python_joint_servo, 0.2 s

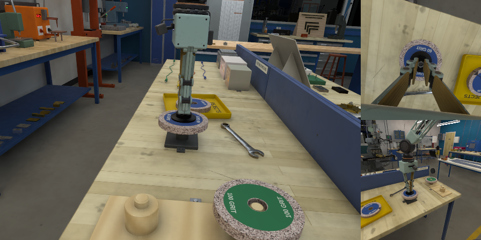R joints 51 42 95 0 43 32, 548 -640 119, 0 0 -100, 99 12 0, 17. Torso joints 146. Base. Camera -151 -644 358, 92 2 -38, 4 -100 6
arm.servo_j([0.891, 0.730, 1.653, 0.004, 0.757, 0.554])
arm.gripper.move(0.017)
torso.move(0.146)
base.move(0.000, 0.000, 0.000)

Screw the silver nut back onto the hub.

arm.servo_j([0.892, 0.731, 1.652, 0.003, 0.757, 0.912])
arm.gripper.move(0.000)
